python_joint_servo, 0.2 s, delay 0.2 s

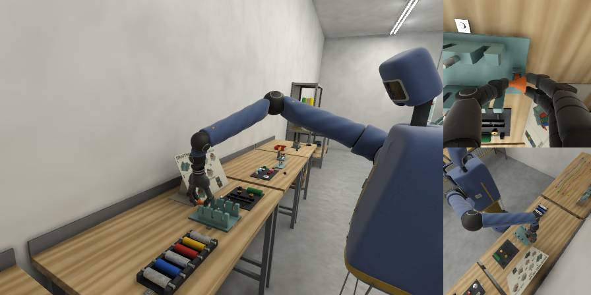R joints 112 -5 -124 79 -72 20 160, 834 100 927, 9 -23 -97, 99 16 5, 28, tips 0 -26 177, 15 24 178, -15 24 178. Torso joints 656. Base. Camera 124 909 1455, 58 -79 -21, -80 -60 5
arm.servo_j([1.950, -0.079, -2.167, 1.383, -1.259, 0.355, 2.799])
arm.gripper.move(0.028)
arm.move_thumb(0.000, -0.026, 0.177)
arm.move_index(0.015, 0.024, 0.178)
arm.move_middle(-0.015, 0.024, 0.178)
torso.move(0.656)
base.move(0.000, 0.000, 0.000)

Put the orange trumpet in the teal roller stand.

arm.servo_j([1.953, -0.078, -2.164, 1.383, -1.262, 0.358, 2.797])
arm.gripper.move(0.038)
arm.move_thumb(0.000, -0.033, 0.177)
arm.move_index(0.015, 0.031, 0.178)
arm.move_middle(-0.015, 0.031, 0.178)
